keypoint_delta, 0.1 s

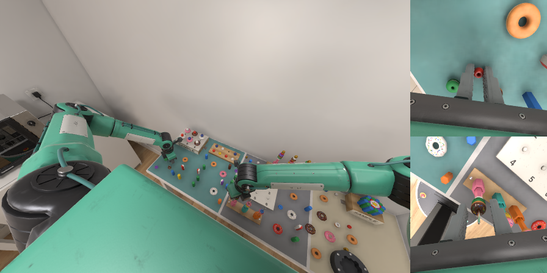R 148 654 215, 0 100 0, 95 0 31, 34. L -218 777 481, 0 100 1, 54 1 -84, 14. Base. Camera 790, 0 75 67, 100 0 0

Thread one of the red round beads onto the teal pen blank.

R500489501 L500487500496501504503501494 B500500500
